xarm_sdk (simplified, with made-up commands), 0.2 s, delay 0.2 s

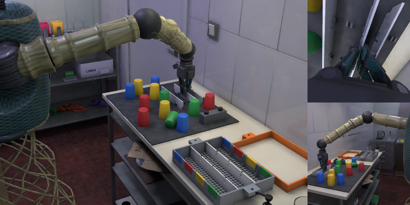R 867 147 46, 1 0 -100, 98 21 1, 5. Base. Camera 227 -1512 841, 25 87 -44, 96 -27 1
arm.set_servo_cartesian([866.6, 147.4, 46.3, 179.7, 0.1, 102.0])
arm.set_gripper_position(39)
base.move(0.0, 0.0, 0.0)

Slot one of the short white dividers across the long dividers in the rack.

arm.set_servo_cartesian([866.0, 147.6, 57.1, 179.7, 0.1, 102.1])
arm.set_gripper_position(0)
base.move(0.2, 0.0, 0.0)
